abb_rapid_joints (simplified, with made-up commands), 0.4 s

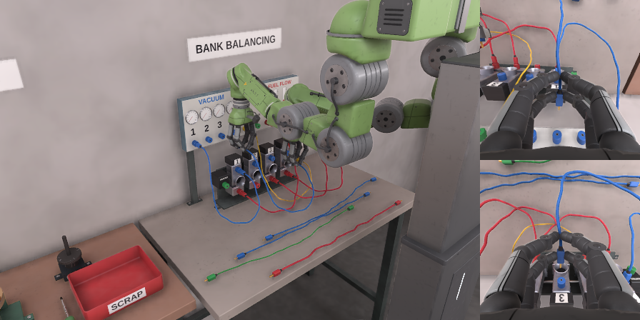R joints -26 -16 83 35 46 -128 -20, 474 -11 973, -1 0 -100, -2 100 0, 0, tips 19 -7 147, 18 8 147, -18 12 146, -18 -11 146. L joints -4 3 79 28 56 -142 -29, 567 168 1054, -1 0 -100, -2 100 0, 0, tips 18 7 148, 18 -8 148, -18 -12 146, -18 11 146. Torso joints 807. Base. Camera -426 892 1590, 73 -52 -43, -59 -81 -3
T_ROB_R: MoveAbsJ [-25.9,-16.1,83.2,35.1,45.6,-127.9,-19.6], v10, fine, tool0;
T_ROB_R: g_MoveTo 0.0;
T_ROB_R: Set_thumb [18.5,-7.2,147.3];
T_ROB_R: Set_index [18.4,7.9,147.2];
T_ROB_R: Set_middle [-18.4,12.0,146.1];
T_ROB_R: Set_ring [-18.4,-10.7,145.7];
T_ROB_L: MoveAbsJ [-3.7,2.9,79.4,27.8,55.5,-142.3,-29.4], v10, fine, tool0;
T_ROB_L: g_MoveTo 0.0;
T_ROB_L: Set_thumb [18.4,7.3,147.6];
T_ROB_L: Set_index [18.4,-8.3,147.7];
T_ROB_L: Set_middle [-18.4,-11.6,146.0];
T_ROB_L: Set_ring [-18.4,11.1,146.2];
Set_torso [807.3];
Set_base [0.0,0.0,0.0];

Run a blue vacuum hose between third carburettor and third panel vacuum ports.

T_ROB_R: MoveAbsJ [-26.1,-17.0,83.8,35.6,45.7,-128.1,-19.3], v20, fine, tool0;
T_ROB_R: Set_thumb [18.3,22.3,128.6];
T_ROB_R: Set_index [18.4,-32.1,118.3];
T_ROB_R: Set_middle [-18.4,-26.4,121.3];
T_ROB_R: Set_ring [-18.4,26.0,121.5];
T_ROB_L: MoveAbsJ [-3.7,1.9,80.4,28.1,55.7,-142.6,-29.1], v30, fine, tool0;
T_ROB_L: Set_thumb [18.3,-23.0,127.9];
T_ROB_L: Set_index [18.4,33.3,118.0];
T_ROB_L: Set_middle [-18.4,26.2,121.4];
T_ROB_L: Set_ring [-18.4,-26.8,121.3];
Set_base [15.3,-0.1,0.0];
